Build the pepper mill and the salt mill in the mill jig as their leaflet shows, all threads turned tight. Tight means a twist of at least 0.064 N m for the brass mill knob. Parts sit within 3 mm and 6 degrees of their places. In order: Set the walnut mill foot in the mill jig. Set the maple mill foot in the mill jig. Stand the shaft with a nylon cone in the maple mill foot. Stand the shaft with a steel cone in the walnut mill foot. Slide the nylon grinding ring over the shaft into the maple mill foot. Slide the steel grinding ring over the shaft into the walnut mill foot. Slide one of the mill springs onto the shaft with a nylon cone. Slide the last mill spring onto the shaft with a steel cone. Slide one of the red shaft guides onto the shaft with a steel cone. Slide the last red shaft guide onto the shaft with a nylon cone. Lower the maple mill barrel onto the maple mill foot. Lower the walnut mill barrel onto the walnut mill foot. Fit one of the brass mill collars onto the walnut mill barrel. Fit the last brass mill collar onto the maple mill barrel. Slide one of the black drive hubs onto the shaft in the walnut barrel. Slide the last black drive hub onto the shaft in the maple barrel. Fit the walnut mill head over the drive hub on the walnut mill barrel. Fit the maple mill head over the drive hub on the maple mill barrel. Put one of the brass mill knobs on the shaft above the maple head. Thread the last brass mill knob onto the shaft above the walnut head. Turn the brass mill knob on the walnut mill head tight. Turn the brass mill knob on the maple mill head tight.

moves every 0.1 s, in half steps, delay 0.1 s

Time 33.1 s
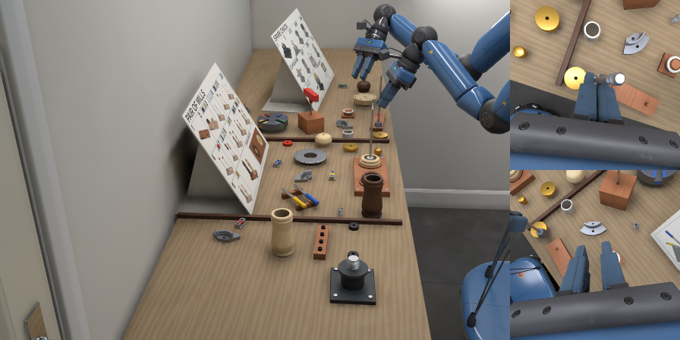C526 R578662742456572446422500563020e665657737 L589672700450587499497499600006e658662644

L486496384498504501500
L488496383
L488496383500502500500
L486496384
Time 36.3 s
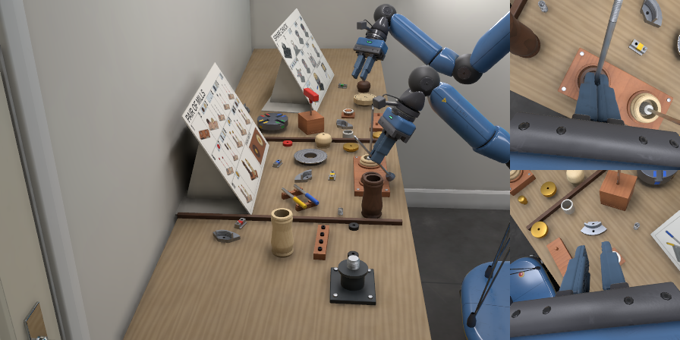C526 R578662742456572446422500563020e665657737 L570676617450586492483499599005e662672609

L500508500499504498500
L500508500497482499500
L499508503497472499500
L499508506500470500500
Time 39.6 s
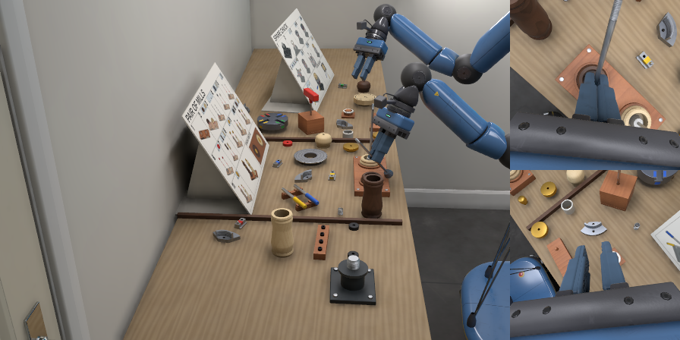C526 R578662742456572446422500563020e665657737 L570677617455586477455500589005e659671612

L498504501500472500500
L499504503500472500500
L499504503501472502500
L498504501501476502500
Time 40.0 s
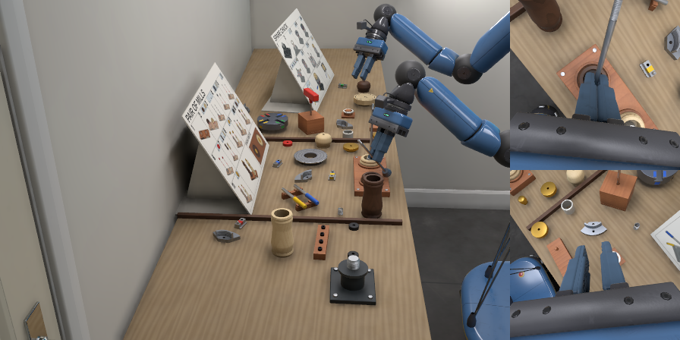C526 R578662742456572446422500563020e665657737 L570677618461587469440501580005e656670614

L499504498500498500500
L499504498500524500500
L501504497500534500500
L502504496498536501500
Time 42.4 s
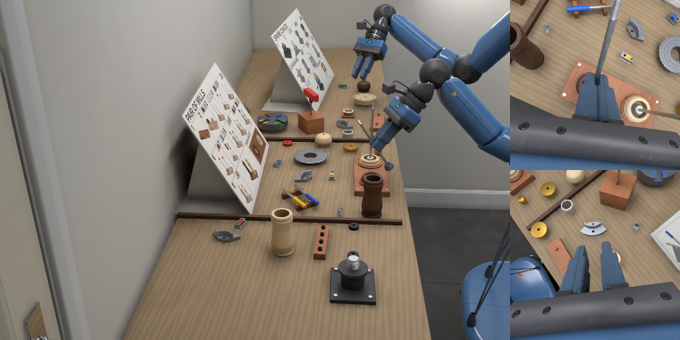C526 R578662742456572446422500563020e665657737 L569667617436576490485500599005e667673609

L496494498495496534500
L497494499494498535500
L497496499494500535500
L497500499495500534500
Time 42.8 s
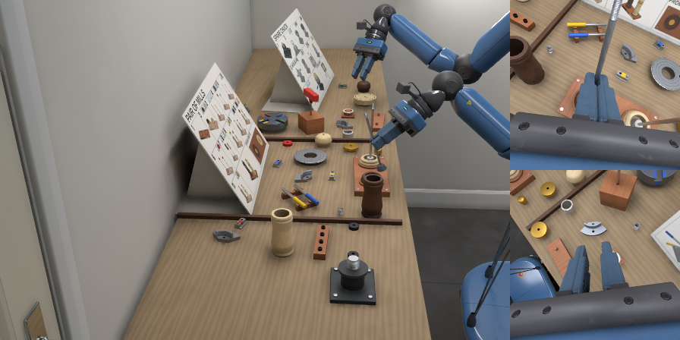C526 R578662742456572446422500563020e665657737 L569666617419557485482500598005e680675606

L497500499495500534500
L497500499495500529500
L498500501497500518500
hold
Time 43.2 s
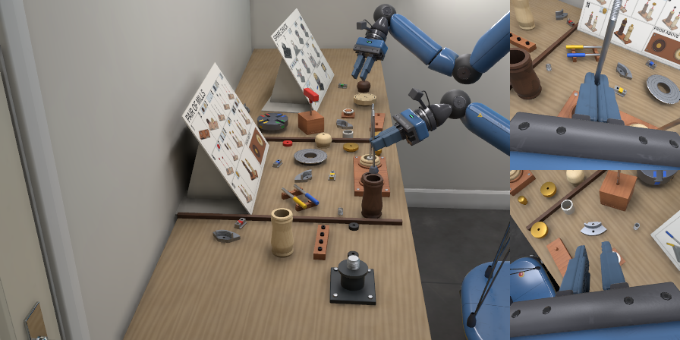C526 R578662742456572446422500563020e665657737 L568666617408535483482500598005e692675602

hold
hold
L501506497
L501514497
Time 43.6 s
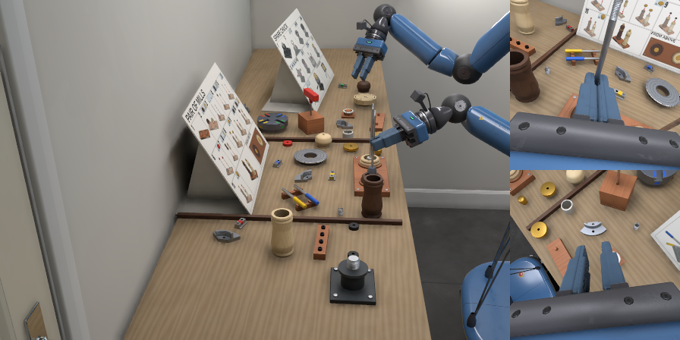C526 R578662742456572446422500563020e665657737 L568666617407533483482500598005e693675602

L501516497
L502516499
L500514500
L500510500
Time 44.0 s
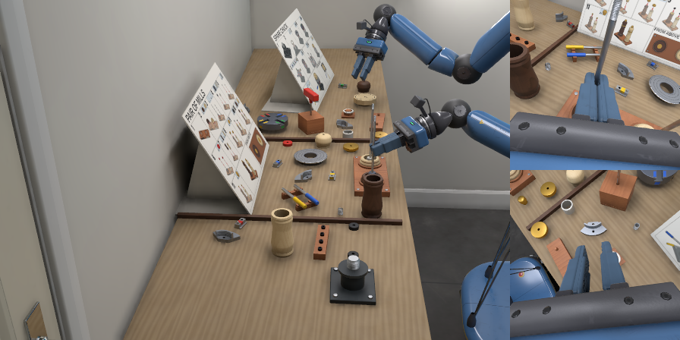C526 R578662742456572446422500563020e665657737 L568670616407533483482500598005e694675601

hold
hold
L500502500
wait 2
L500504500
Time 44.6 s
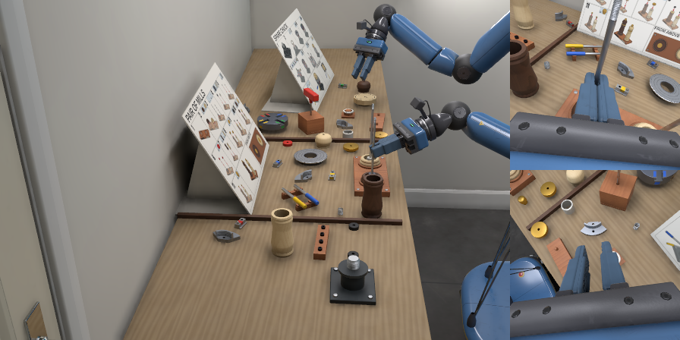C526 R578662742456572446422500563020e665657737 L568670617407532483482500598005e695675601

L500506500
L499508498
L499510498
L499512498499500498500
hold
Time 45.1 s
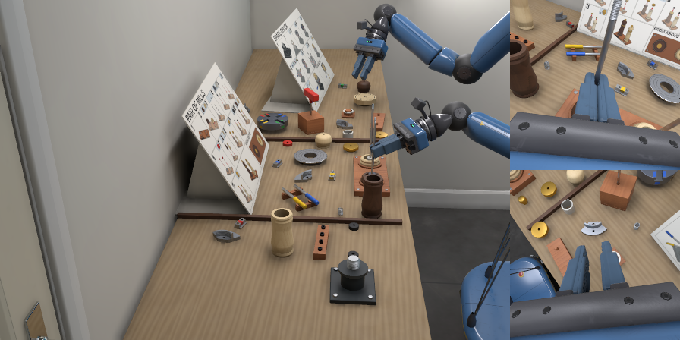C526 R579662742456572446422500563020e665657737 L568670617407532483482500598005e695675601

hold
L499510498
L499508498501502497500
L497508499501510497500
L497508499499518498500
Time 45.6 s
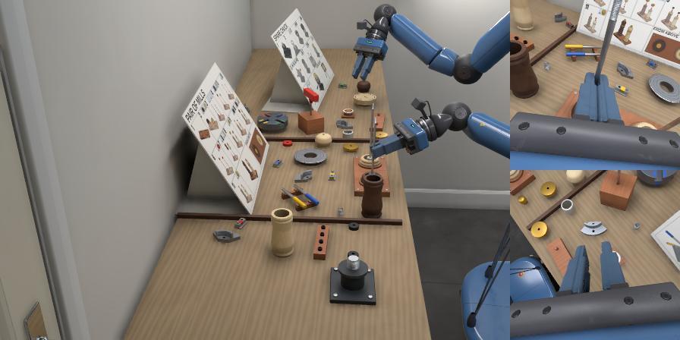C526 R578662742456572446422500563020e665657737 L568670617406531484483500599005e695675601

L499506498499524498500
L500498500500522500500
L502496499498504501500
L502498499498486501500
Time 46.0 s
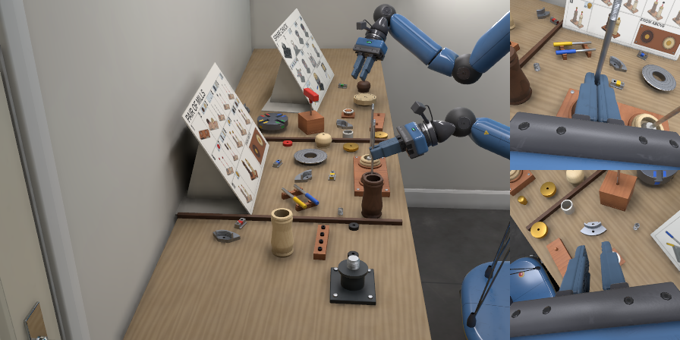C526 R578662742456572446422500563020e665657737 L568672617406533499499499600005e698675602

L500498500500478500500
L499500498500478500500
L499498498500478500500
L501500497500476500500
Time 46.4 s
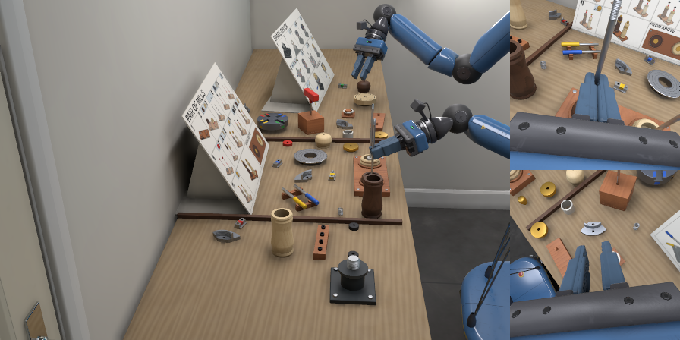C526 R578662742456572446422500563020e665657737 L568672617406533486485500599005e696675601

L501500497500476500500
L501500497500478500500
L501500497500478500500
L501498497498478501500
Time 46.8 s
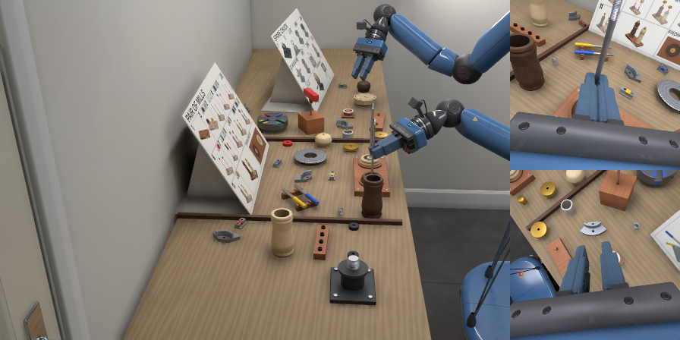C526 R578662742456572446422500563020e665657737 L568672617410533470468500595005e690675602

L501498497498476501500
L501498497500476500500
L501498497500476500500
L501498497500478500500
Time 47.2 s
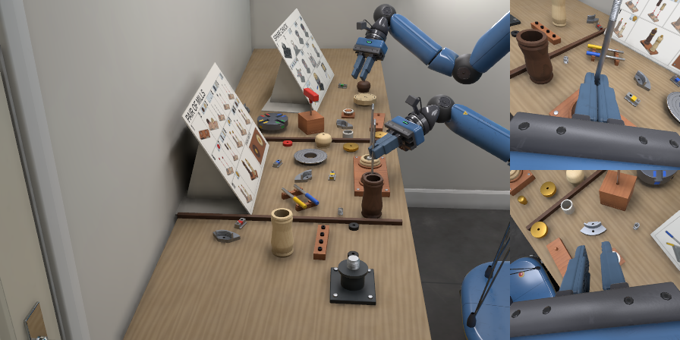C526 R578662742456572446422500563020e665657737 L568672616417533455452500588005e684675605

L501498497500478500500
L501500497498478501500
L502500499498486501500
hold
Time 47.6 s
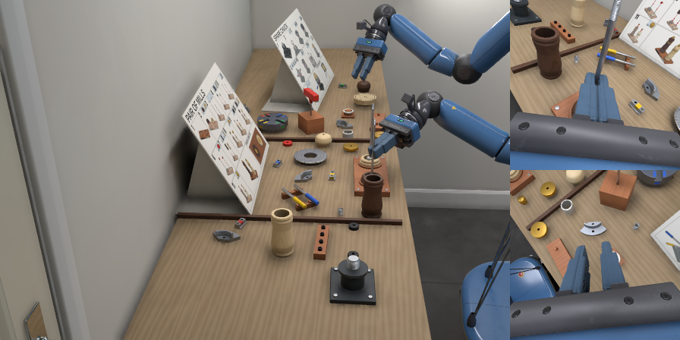C526 R578662742456572446422500563020e665657737 L568671616426532441438500578005e677675610

hold
L499502498500506500500
L499504498500510500500
L499506498500508500500
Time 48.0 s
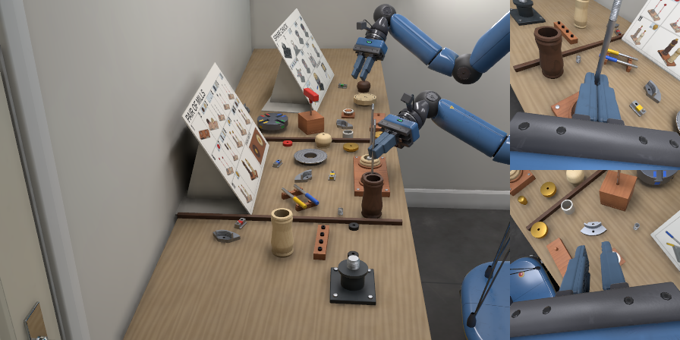C526 R578662742456572446422500563020e665657737 L568672616426532441438500578005e677675610

L500508500
L499510498
L499510498
hold
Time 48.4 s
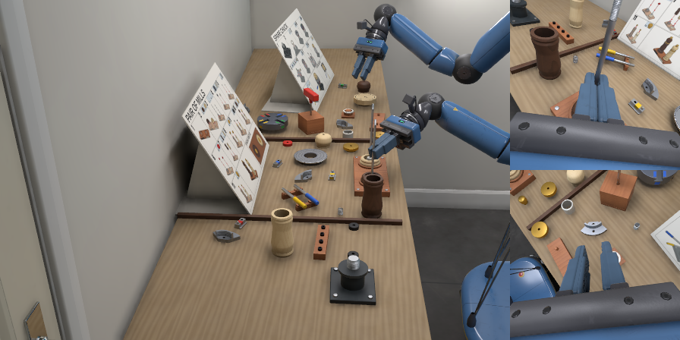C526 R579662742456572446422500563020e665657737 L568672616424531444441499580005e678675609

hold
R489510471499492498500 L499506498
R480522442499482498536 L499504498501500497515
R473530420500474500500 L499502498
R472536407498470501500
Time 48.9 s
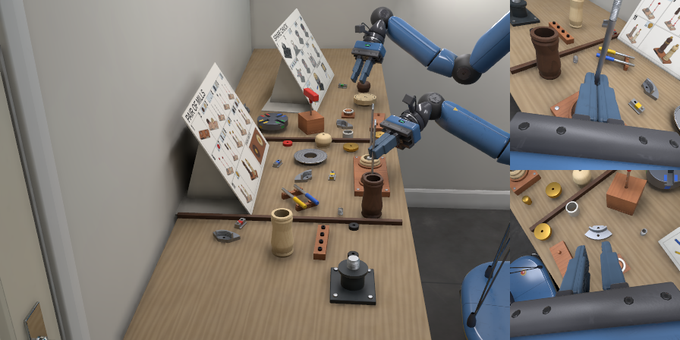C526 R576665736460572443418501558020e663657735 L568672616424532444441500580005e678675609

R472538402498468501500
R472538402498468501500
R472536402498470501500
R474536406498470501500
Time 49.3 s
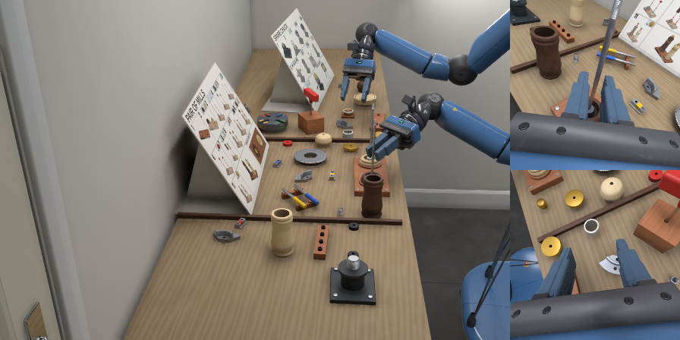C526 R570673714475571435407501536056e657654728 L568672616424533444440500580020e678675609

R477530422499474503500
R483522442500482500500
R491512470500490500500 L504492502
R497502492 L509482506
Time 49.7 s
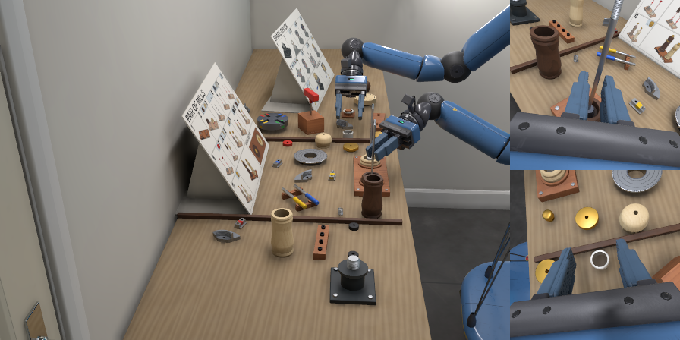C526 R565680697488571430402501518056e650649722 L568672616424533444441500580020e678675609

L523466514
L538460519
L552486503502496499500
L562522482501492497500
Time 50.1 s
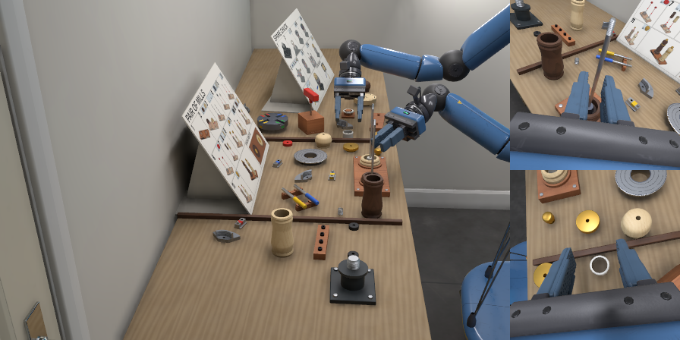C526 R565680696489571430401500516056e649649721 L573666619424533444441500580020e679675609

L573554461502490496500
L580572447504488495500
L581578442504486495500
L580580440504484495500
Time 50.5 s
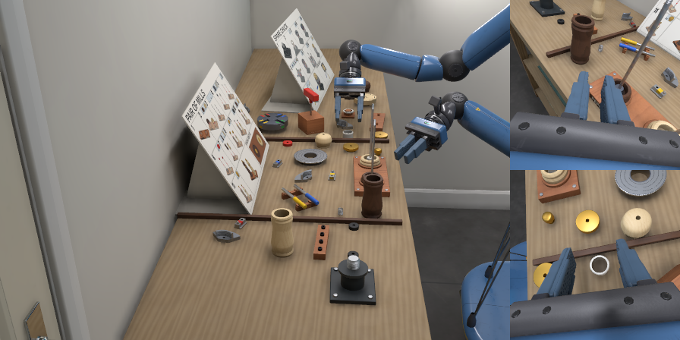C526 R565680696489571430401500516056e649649721 L588676612429536439435500576020e691675600

L579580438504484495500
L580580440504486495500
L580580440504486495500
L580580440504486495500
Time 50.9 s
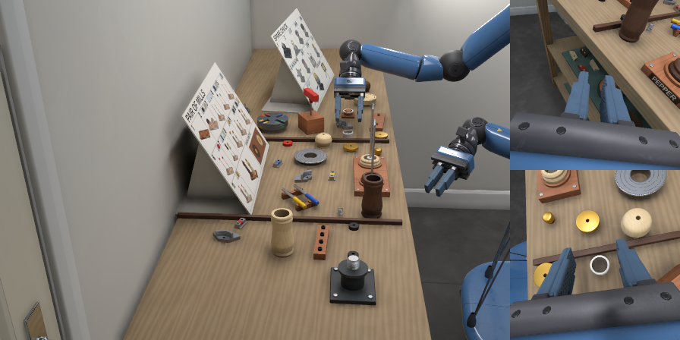C526 R565680696488571430401500517056e649649721 L606694598437540433427500568020e706672588

L580580440505486497500
L580580440505486497500
L580580440504484495500
L579580441506484494500
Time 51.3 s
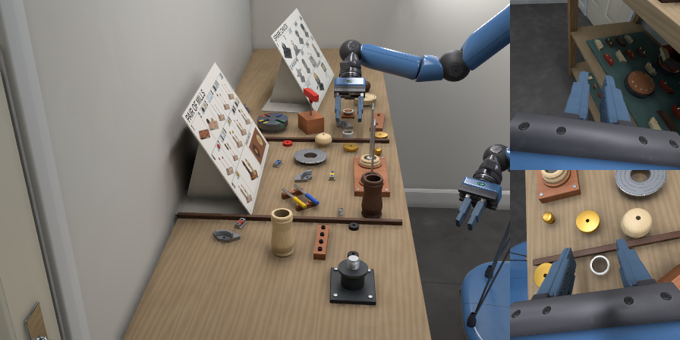C526 R565680696488571430401500517056e649649721 L624711585446544428420500560020e717666580

L579580441507486496500
L580578443505486497500
L568566450505488497500
L554552461505490497500
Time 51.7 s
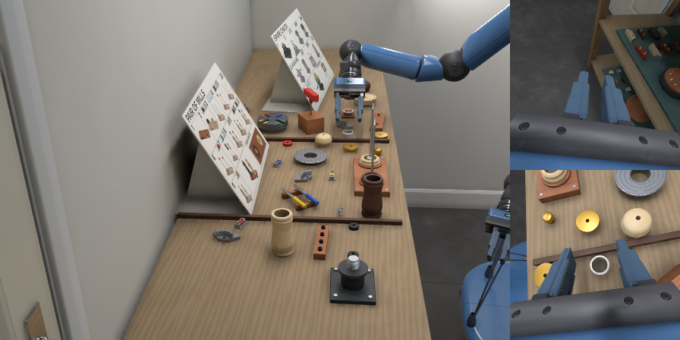C526 R565680696488571430401500517056e649649721 L642729572455548425414500551020e725662577

L531530478
hold
hold
hold
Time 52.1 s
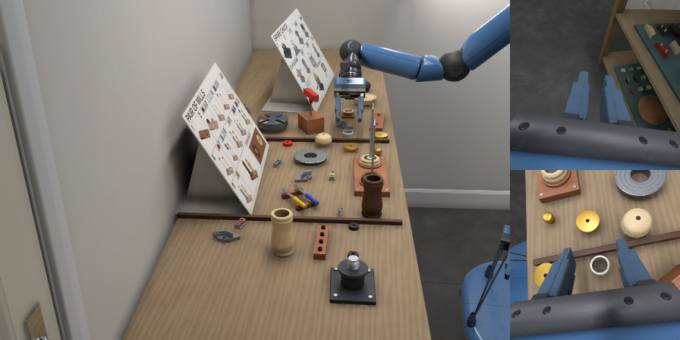C526 R565680696488571430401500517056e649649721 L649736566459550424412500547020e729660579

R500522500500500500488
R500544500
R500548500
R500536500
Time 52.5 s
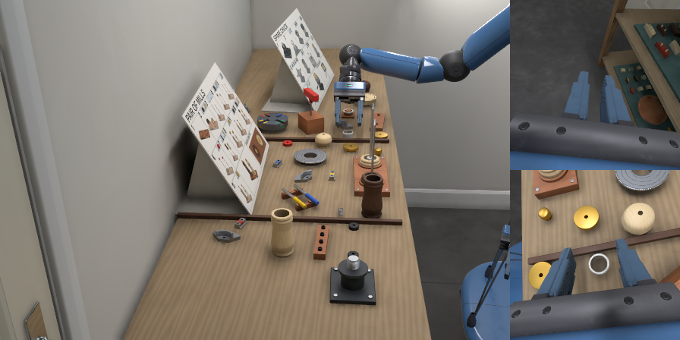C526 R565685696489571430401500516056e650649721 L649736566459550424412500547020e729660579

R500520500
hold
hold
R500498500500500500477
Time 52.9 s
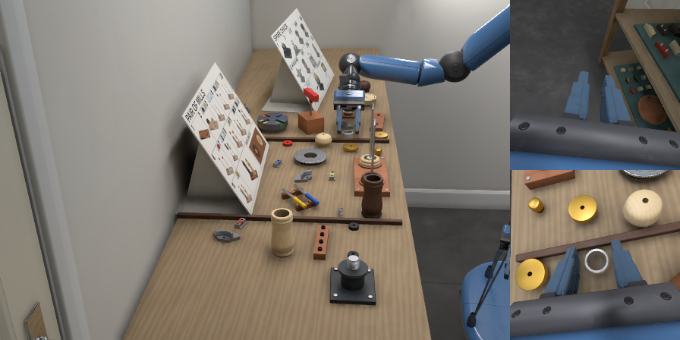C526 R565691696489571430401500516044e650649721 L649736567459550424412500547020e729660579

hold
hold
hold
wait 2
R502476499
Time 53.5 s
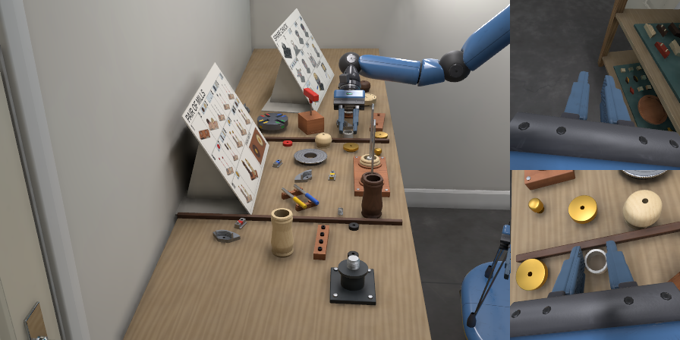C526 R565690696489571430401500516031e650649721 L649736567459550424412500547020e729660579

R503452493
R513452473500498500500
R526460451
R537462427500496500500
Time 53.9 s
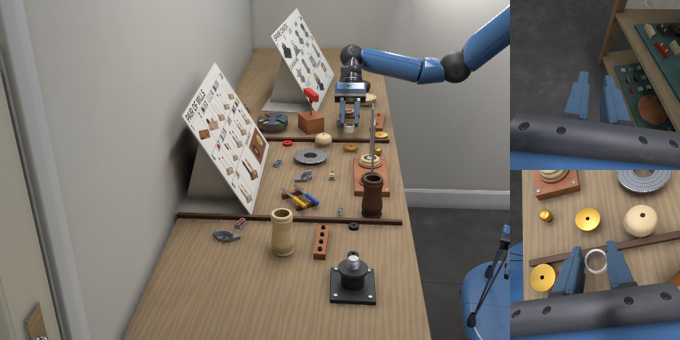C526 R566683693489571430401500516031e651650720 L649736567459550424412500547020e729660579

R543460411
R546462405500496500500
R546464405499494498500
R547464406499494498500
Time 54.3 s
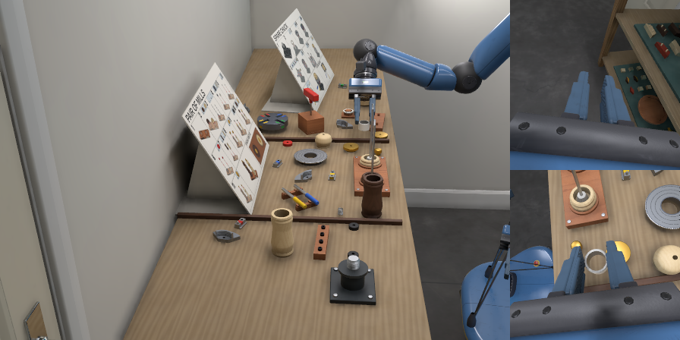C526 R575674675490571431401499514031e657656712 L649736566459550424412500547020e729660579

R544464408498494501500
R540468421
R530474439499498498500
R516486466499498498500
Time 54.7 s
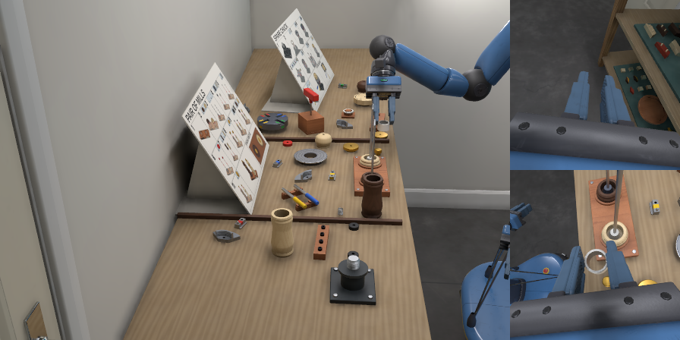C526 R585667656492571430401499510031e661659704 L649736566459550424412500547020e729660579

hold
hold
hold
hold
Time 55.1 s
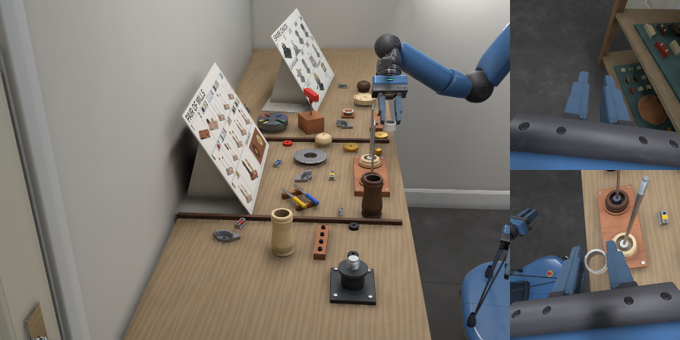C526 R587665651494571430400500509031e661659702 L649736567459550424412500547020e729660579

R502500499
B502499501
B506494502
B513488505
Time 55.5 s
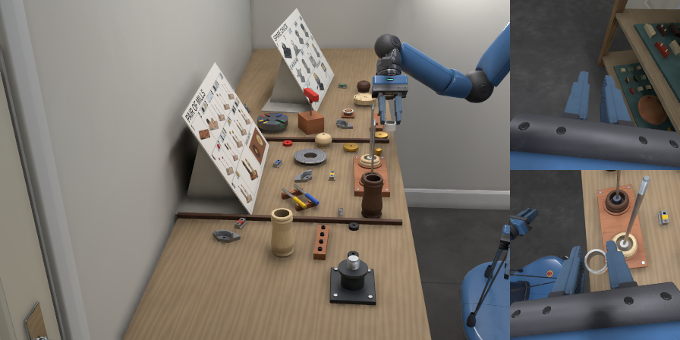C526 R587665651494571430400500509031e661660702 L649736567459550424412500547020e729660579

B521482507
B528477509
B532472511
B536469513
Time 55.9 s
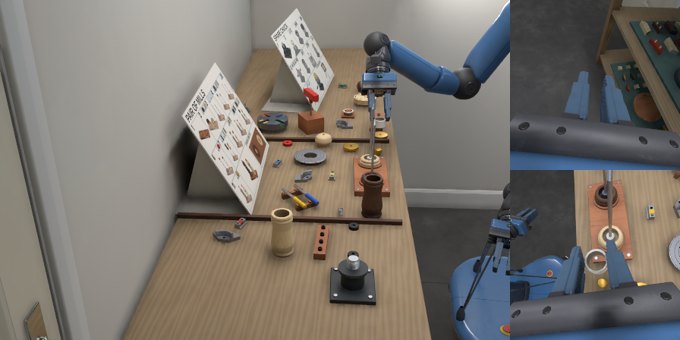C526 R579665659495571430400500507031e654660710 L643736576461550423411500545020e724660589

B538467514
B539466514
B539466514
B538467514
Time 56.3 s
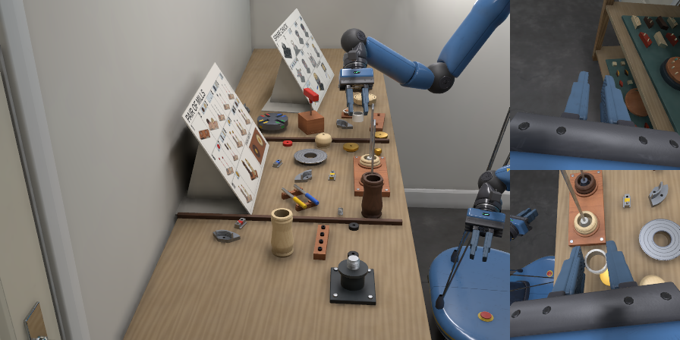C526 R566665672498571429400500503031e639660725 L634736591464550421409500541020e714660607

B535470513
B532473511
B527477509
B520482508
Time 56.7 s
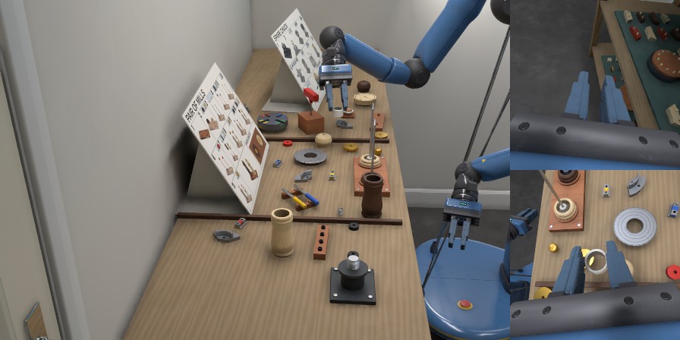C526 R553665683501571429400500499031e624660739 L624736605467550420407500538020e704660624

B513488505
B507494502
hold
hold
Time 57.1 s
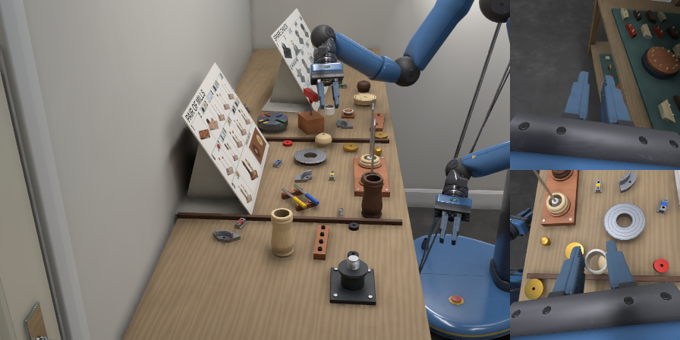C526 R549665686502571429400500497031e617659745 L621736609468550419407500537020e699660631

hold
hold
hold
R513480473
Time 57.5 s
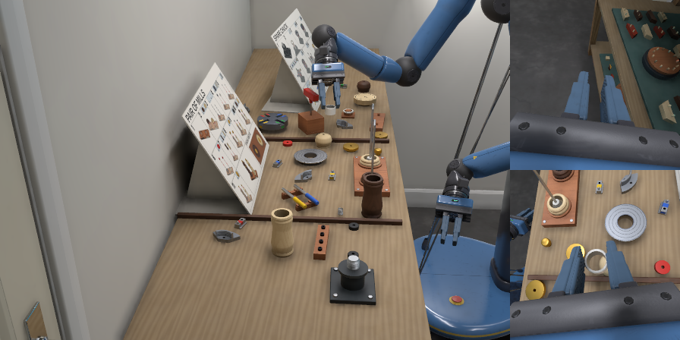C526 R550665686502571429400500498031e618660745 L621736609468550419407500537020e700660631

R531458440500498500500
R540444418500496500500
R546438407500494500500
R547436406
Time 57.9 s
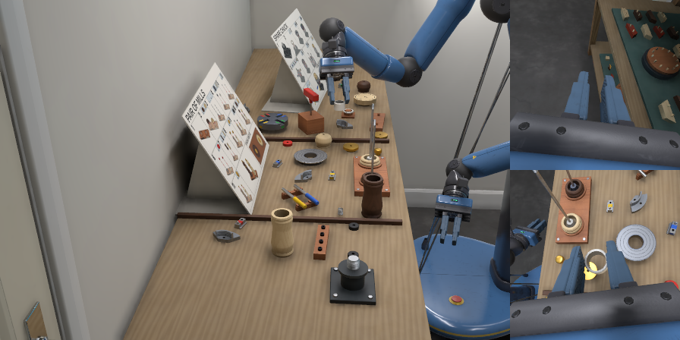C526 R556656672503571429400500496031e617658739 L621736609468550419407500537020e700660631

R547436409500496500500
R547440409
R545446410497496499500
R542466424497496499500
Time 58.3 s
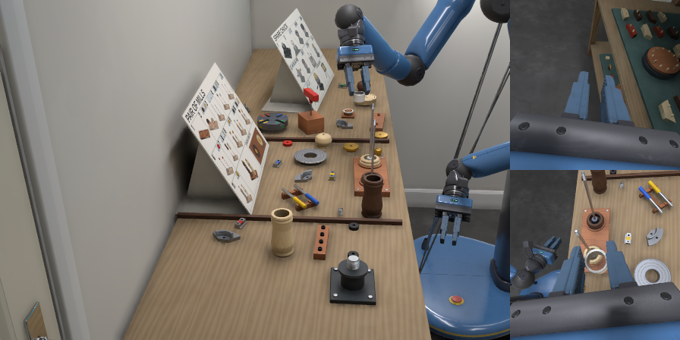C526 R567643652505571430400500493031e616653727 L621736609468550419407500537020e700660631

R533486444500496500500
R517496470
R505500492
hold
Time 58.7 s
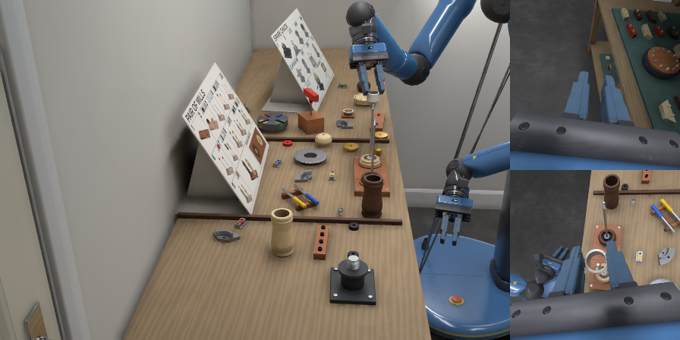C526 R573639641507571430400500490031e617650719 L621736609468550419407500537020e700660631

hold
R501518502
R503540501
R500562500
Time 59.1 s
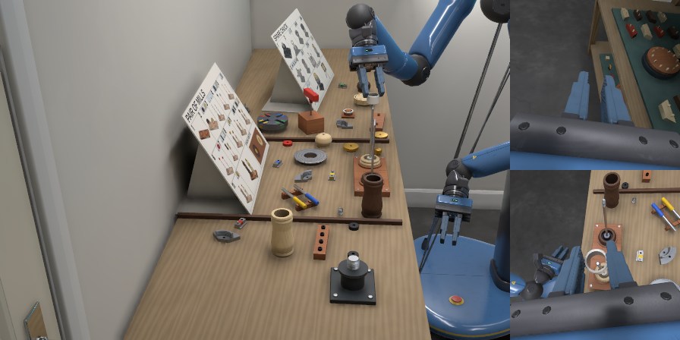C526 R573643642507571430400500490031e618651720 L621736609468550419407500537020e700660631

R500576500
R501584502
R500584500
R500584500
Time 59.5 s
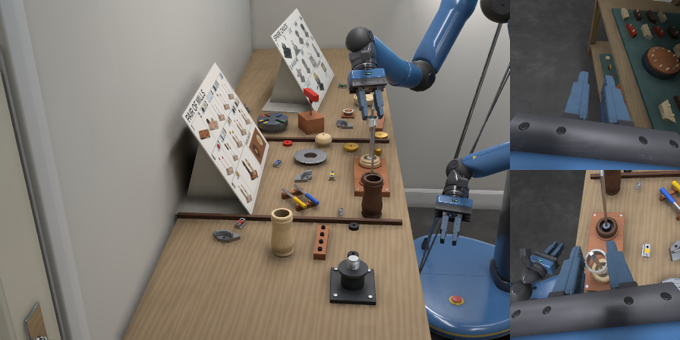C526 R573659642507571430400500490031e623657724 L621736609468550419407500537020e700660631

R500582500
R500574500
R501564502
R501538502
